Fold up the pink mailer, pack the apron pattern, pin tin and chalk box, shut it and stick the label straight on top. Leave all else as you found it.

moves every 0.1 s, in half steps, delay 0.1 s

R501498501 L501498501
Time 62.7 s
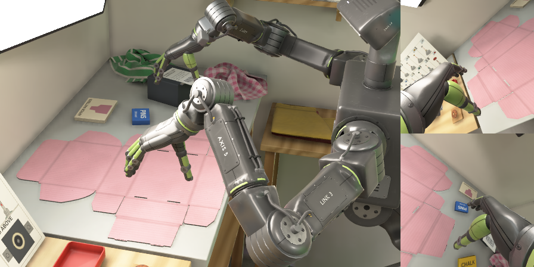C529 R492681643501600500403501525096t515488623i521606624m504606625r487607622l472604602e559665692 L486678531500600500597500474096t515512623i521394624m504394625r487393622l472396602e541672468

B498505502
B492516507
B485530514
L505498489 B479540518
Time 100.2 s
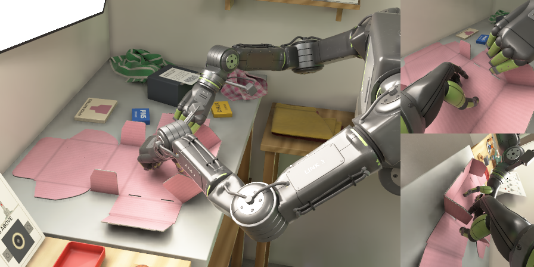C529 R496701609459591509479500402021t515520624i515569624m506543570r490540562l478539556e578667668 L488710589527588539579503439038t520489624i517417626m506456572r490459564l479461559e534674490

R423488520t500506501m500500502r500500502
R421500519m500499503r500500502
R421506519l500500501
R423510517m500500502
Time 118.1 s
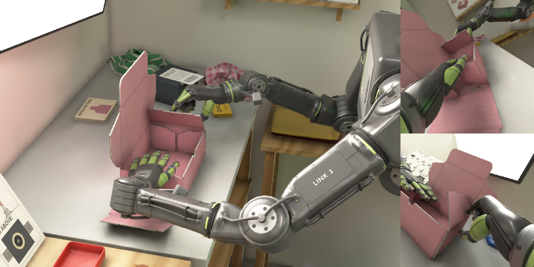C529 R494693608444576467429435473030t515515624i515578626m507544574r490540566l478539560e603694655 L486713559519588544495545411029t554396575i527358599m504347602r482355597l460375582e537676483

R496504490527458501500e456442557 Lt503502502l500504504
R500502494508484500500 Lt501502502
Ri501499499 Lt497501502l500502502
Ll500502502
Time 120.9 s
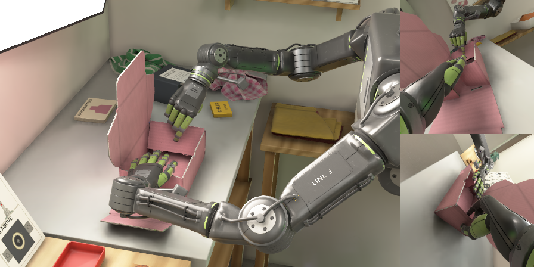C529 R495701607464593495478487403009t515531623i515565625m507544571r490541563l478540557e580673666 L485713559519588544494545411028t553395574i526359600m504347602r482355597l460378585e537676483

Rt501507498i502489497 Lt499500501l500501501
Rt501508498i502488497r500500499
Rt501508498i502488497m500500499l501500499 Lt498500501
R500504500504500499500t501509498i502487496m500500498r500501498l501500498 Ll500500501
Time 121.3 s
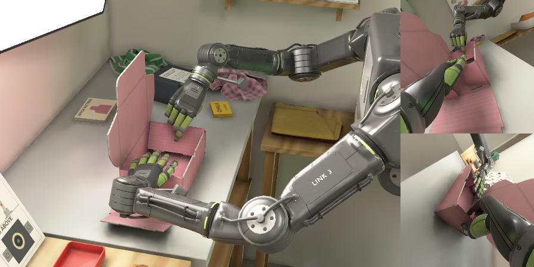C529 R494701607464593495477486404006t516532623i516563625m507544570r490541562l478540556e580673666 L485713559519588544494545411028t553395574i526359600m504347602r482355597l460378586e537676483

R501510499510500498500t501511497i502485495m500500497r500501498l500501498
R500516497511500497500t501512497i502484495m500500497r499501497l500501498 Ll500499500
R500522497513500496500t501513496i502484495 Ll500499499
R500528497513500496500t501515495i502484494 Ll500501501
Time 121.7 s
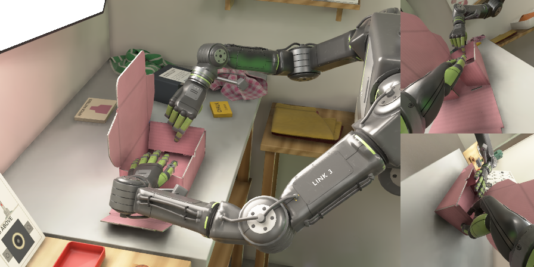C529 R494701607465594501477492403005t515533623i516561624m507544566r490542559l478541554e578672665 L485713559518588544494545411028t552395574i526359600m504347602r482355597l460377585e537676483

R500532497514500494500t502516495i503484495 Ll501503503
R501536496514500494500t502517494i503484494 Ll500499499
R501540496514500494500t503518494i503484494
R503540497t502519493i502485494 Ll499497495
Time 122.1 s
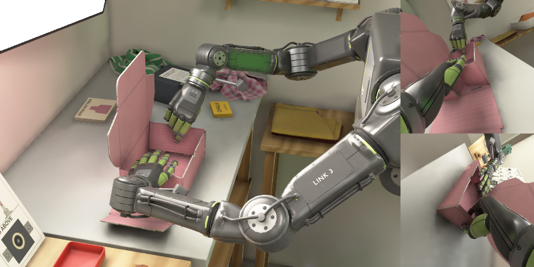C529 R494703607465593510477502403003t515532623i517555623m507544563r490542559l478541553e575671663 L485713559519588544494545411028t552395574i526359600m504347602r482355597l461379588e537676483

R504536499t503521493i502486494 Ll499499497
Ll500502502
Rt503523492i503486494 Ll500499497
Rt503524491i503485494m500500503l500500499 Ll500498495
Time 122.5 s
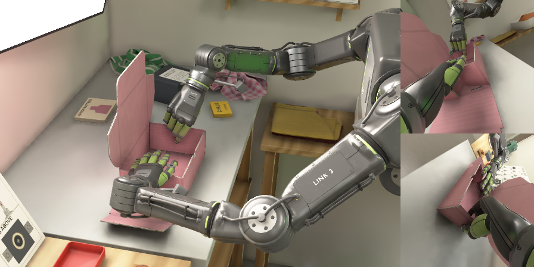C529 R494703606466593513477505403002t514531623i517553622m507544562r490542559l478541553e575671663 L485713559519588544494545411028t552395574i526359600m504347602r482355597l460380588e537676483

Rt503526490i502484493 Ll499496494
Ri499483492r500501499
R506528500t504527489i498483491m500499503 Lt499500500l500500498
R504520499t504528488i499482490 Ll500502501
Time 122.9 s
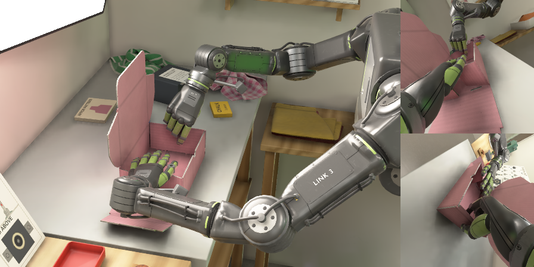C529 R494704606466593513476505403002t514532623i520552622m506545562r490542558l478541553e575671663 L486713559519588544494545411028t552395574i526358600m504347602r482355597l460376582e537676483

R501510499t505529488i503481489m500499502r500500499 Ll500502502
R499500499t505530487i504480489l501501499 Lt501500501l500499500
R497496497t506531486i504479488 Ll500499500
Lt499500501
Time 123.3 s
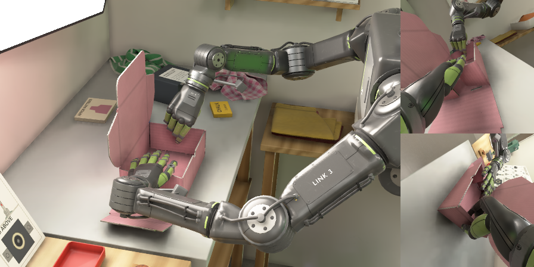C529 R494703606468594513477506403002t513532623i517552622m506545563r490542557l478541552e574671663 L485713559519588544494545411028t553395574i526358600m504347602r482355597l460376583e537676483

Rt506533485i504477487r500501499l500500499
Ll500501501
R501496496500500500500i504477486m501500500 Lt498500501l500501502
Lt498500501
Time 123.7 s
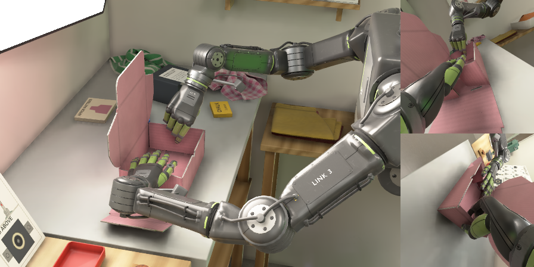C529 R494703606468594514477506403002t513532623i518552622m507545563r490543556l478542551e574671663 L485713559519588544494545411027t551395574i526358599m504347602r482355597l460377584e537676483

hold
R503500497494498503500t505528489i503482490m499500500r500500499 Lt498500501
R501504499486498503500t505524491i502485492 Ll500501501
R501508501480500503500t505522492i502487494
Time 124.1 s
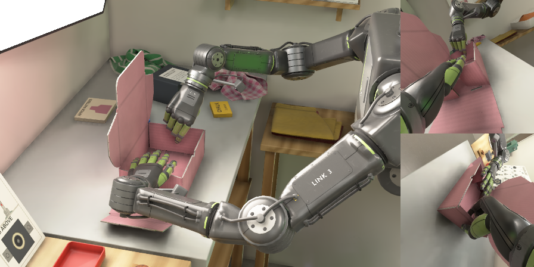C529 R494703606467594511477503403003t513532623i518552622m506546563r490543556l478542551e574671663 L485713559519588544494545411027t550395574i526358599m504347602r482355597l460377585e537676483

R501514501479500505500t504521493i500489494m500499500
R504520501479498505500t503519494i498490495 Ll500501501
R503526503477498503500t504519494i500491496
R503532503483500503500t503518494i501492496 Ll500501501
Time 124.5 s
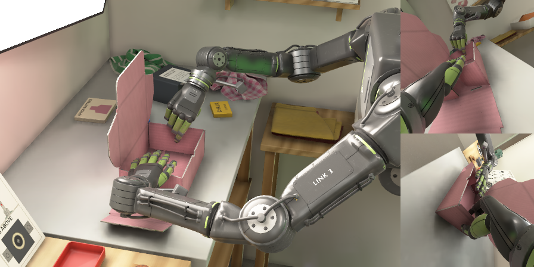C529 R494703606463593495477486404005t513530624i517552622m506547562r490543556l478542551e580674664 L485713559519588544494545411027t550394574i526358599m504347602r482355597l460378586e537676483

R503538500494500500500i501493497 Ll500501501
R501542499504498496500
R503548497506498494500t503519495
R501552496506498494500i501495498 Ll500500501
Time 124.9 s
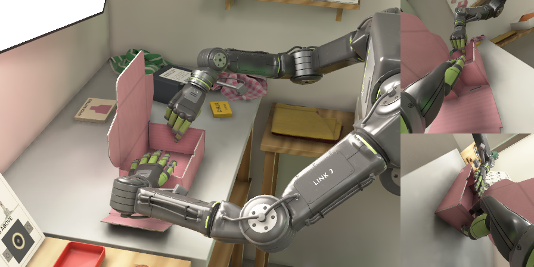C529 R493703606462592497477487404005t513529624i517551622m506546561r490543556l478542551e579674664 L486713559519588544495545411027t549394575i526358599m504347602r482355597l460379586e537676483

R503554494507498493500
R503556494506498494500 Ll500499500
Ll500499499
R504552499 Ll499498498
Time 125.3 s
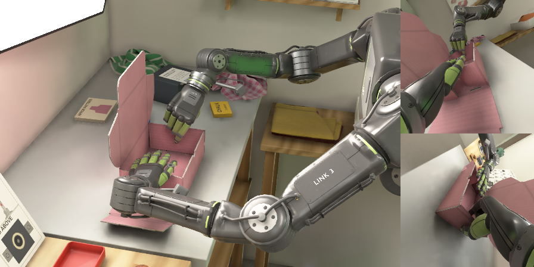C529 R493704606463593501476492403005t513527624i518548620m506545559r490543556l478542551e578674663 L486713559519588543494545411027t549394575i526358599m504347602r482355597l460377586e537676483

Rt504520494 Lt501500500l500500499
hold
Ll500499499
Lt501501500l500499500
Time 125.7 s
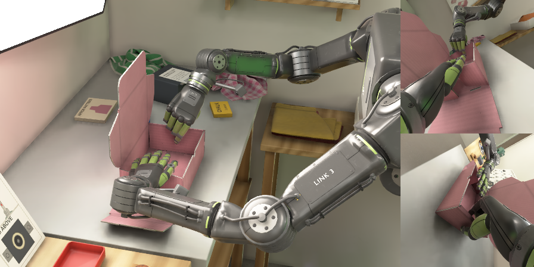C529 R493704605463593502476492403005t513527624i518547620m506545559r490543556l478542551e578674663 L486713559519588544495545411027t551394574i526358599m504347602r482355597l460377585e537676483

R504544499t505529490i502492495m501500505r500500501 Lt502501500l500501501
R504532499t506538484i503484490 Ll501500500
R501518499m501500504 Lt502501501l500500499
R500504497i502484490r500500499 Ll500501501
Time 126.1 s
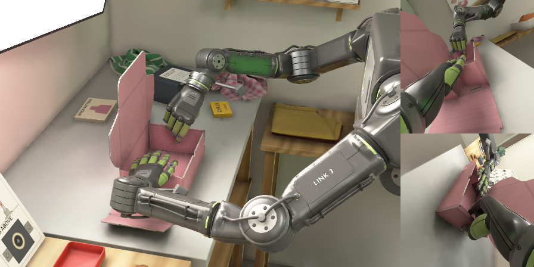C529 R493704606464593502476493403003t513528624i519546620m506546560r490543557l478542551e577673663 L486713559519588544495545411028t552395574i526358599m504347602r482355597l460376584e537676483

R499498496t506537484 Lt500501501
R499496496
Lt498500501
Lt500501501
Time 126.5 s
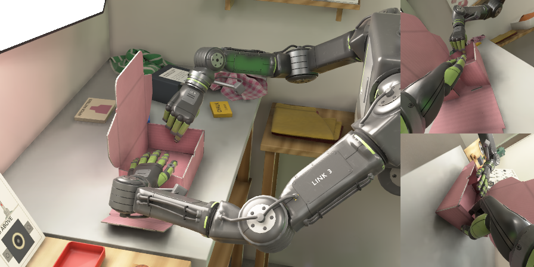C529 R493704606465594501477492403003t513529624i518547620m507546560r490543556l478542551e577673663 L485713559519588544494545411028t552395574i527358599m504347602r482355597l460377585e537676483

Lt500500501
Lt499500501
Lt499500501
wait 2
R501504496496498501500t505533486i503486491
R501508496492498503500t505529489i502490494 Li500499498
R503514497490500502500t504526491i501493496
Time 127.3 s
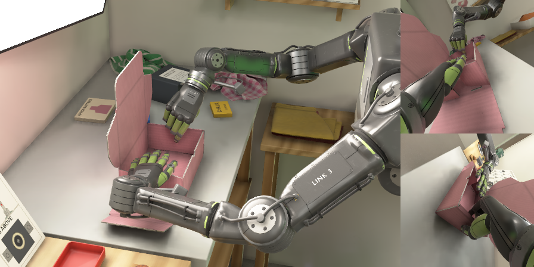C529 R493704606464593498477489403003t513528624i518547620m507546560r490543556l478542551e578674664 L485713559519588544494545411028t552395574i526358599m504347602r482355597l460377585e537676483

R501518499489500500500t504524492i501495497 Li500498497
R503524500489498500500t504523493i501497499 Li500497497
R503530500490498502500t504522493i500498499
R501536499496500499500t504521494i500499500 Li501497497
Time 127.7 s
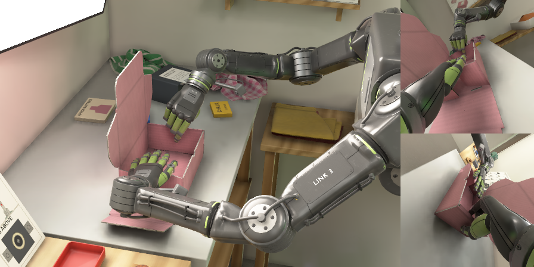C529 R493703605461592493477483404005t513526624i518547620m507547561r490543556l478542551e580675664 L485713559519588544494545411028t552395574i526357598m504347602r482355597l460377585e537676483

R503540497503500494500 Li501498497
R501544496506498494500t504521494i500500499
R501546496506498494500i500500499
R503550494507498493500t504520495 Li500499498
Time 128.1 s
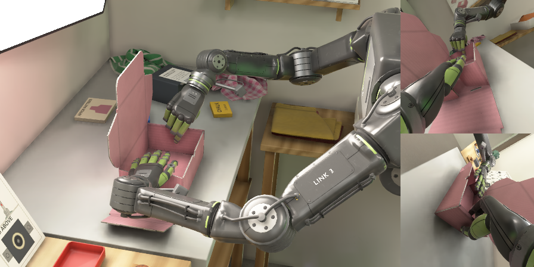C529 R493704605462592498476488404005t513527624i518547620m507546560r490543556l478542551e579675663 L486713559519588543495545411028t551395574i527357598m504347602r482355597l460377585e537676483

R501554493507498493500i500500501
Rt504519495 Li500499498
hold
hold
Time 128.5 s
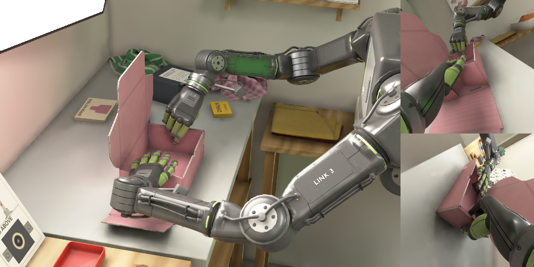C529 R492705605463593502476492403005t512526624i518547621m506545559r490543556l478542551e577674663 L486713559519588543495545411027t551395574i527359600m504347602r482355597l460377585e537676483

hold
R503522497t504518495i500502500r500500501l500500501 L500490500e498492487
R500500497t503510498i498510503m500499509r500499504l501498502 L501468499l500499500
R500496497t503501500i497518504m500498513r500498508l501498505 L499440496t501500500
R501494499t502497501i497518504m500498510r500498505l501498507 L501424490t504501500
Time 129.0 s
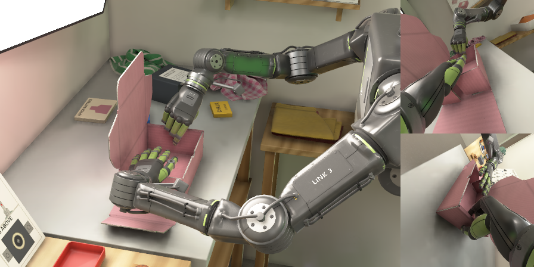C529 R492704605465594501477492403007t514529624i516557623m507544564r490542560l479540553e576673663 L485707559520588543495545411027t551395575i527359600m504347602r482355597l460377585e537673480

R506480500t502495501i499512502l500499506 L504426476
R504460499t501496500m499500506r500500502 L503434459
R501430493 L503438450
R504420490m500500503r500500502 L503444453
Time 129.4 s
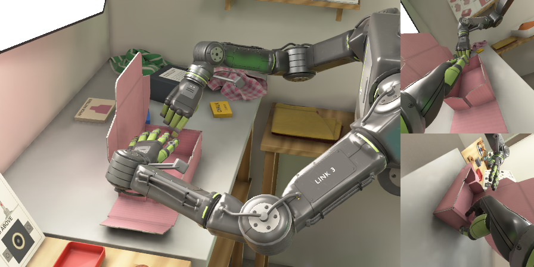C529 R492695604465594500477492403017t516524624i515570626m506543572r490541564l478539559e575670664 L486692551519588543495544411028t555396575i527359600m504347602r482355597l460377585e537668472

R504444493m500500502r500500502 L502464472
R503480500 L503488491
R501496501
hold
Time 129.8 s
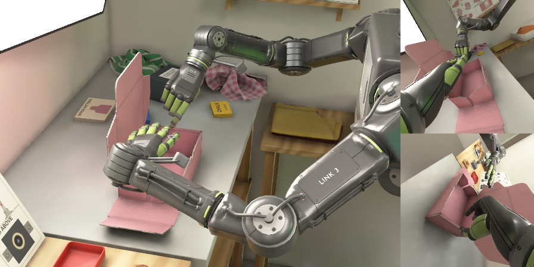C529 R492688604465594500477492403018t516524624i515570626m506543574r490541566l479539559e573668664 L486688547519588543495545411028t555396575i527359600m504347602r482355597l460377585e537667470

hold
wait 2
R504498501
hold
hold
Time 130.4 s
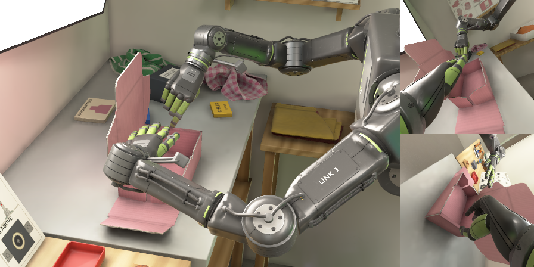C529 R493688604465594500477492403018t516524624i515570626m506543574r490541566l479539559e573668664 L486688547520588543495545411028t555396575i527359600m504347602r482355597l460377585e537667470

hold
Lt504502501i500499499m500501501
Lt519519511i496507507m499519514r500508508l500501501
Lt522547529i492520516m499571521r502548524l502521515
Lt499575543i490528520m501601489r506591505l511563514
Lt456589539i493527515m503581459r507589464l517578484
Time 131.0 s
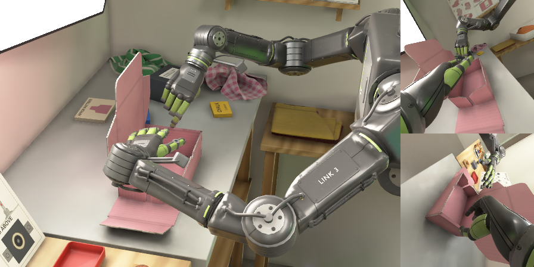C529 R493688604465594500477492403018t516524624i515570626m506543574r490541566l479539559e573668664 L486688547520588543495545411026t577426594i520373612m503398625r484388618l462391597e537667470

Lt445570520m502536458r505551447l513555460
Lt460540503m501507480l511520466
Lt483518497m500502493l505502486
Lt491507498m500500495r500500497l502500494
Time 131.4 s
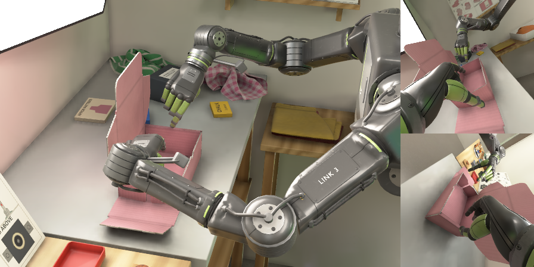C529 R493688604465594500477492403018t516524624i515570626m506543574r490541566l479539559e573668664 L486688547520588543495545411066t525506625i515394623m506456580r490460570l478461566e537667470

Lt493500500i500502501
R501500484 L493496487490482502500t495488501i499519502l500500497
R501500459503500500500 L481492468472452503500e521472440
R500510448507500498500 L474488452462432505500t500487500i500513500
